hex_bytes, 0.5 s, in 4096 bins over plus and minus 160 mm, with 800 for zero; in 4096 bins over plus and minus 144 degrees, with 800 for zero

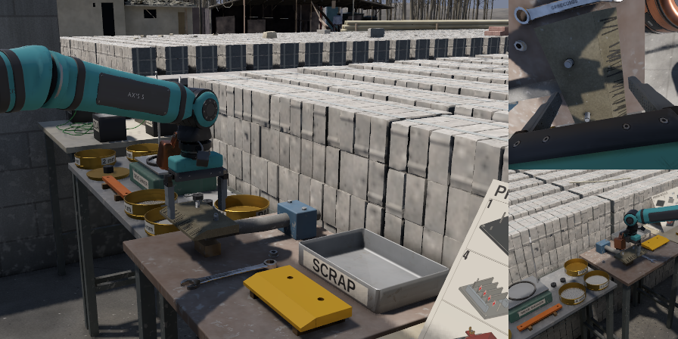R -128 404 1207, 0 100 0, -87 -1 -48, 110. Camera 511, 0 25 97, 100 1 0

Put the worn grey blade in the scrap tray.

7FE7F887C800800800009
